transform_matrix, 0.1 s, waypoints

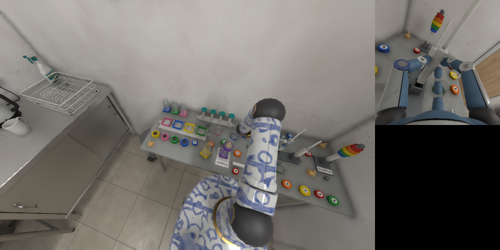R 513 -252 956, 1 -99 -10, -100 -1 0, 19, tips 0 -23 147, 11 9 146, -12 9 145. Base. Camera 10 174 1593, 56 19 -80, 32 -95 0
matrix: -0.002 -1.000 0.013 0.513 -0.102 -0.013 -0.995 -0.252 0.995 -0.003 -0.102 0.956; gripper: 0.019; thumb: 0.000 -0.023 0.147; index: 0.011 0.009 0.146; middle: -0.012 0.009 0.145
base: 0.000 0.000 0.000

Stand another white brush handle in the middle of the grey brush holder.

matrix: -0.001 -1.000 0.014 0.513 -0.108 -0.013 -0.994 -0.248 0.994 -0.002 -0.108 0.947; gripper: 0.004; thumb: 0.000 -0.016 0.144; index: 0.009 0.004 0.143; middle: -0.011 0.006 0.144
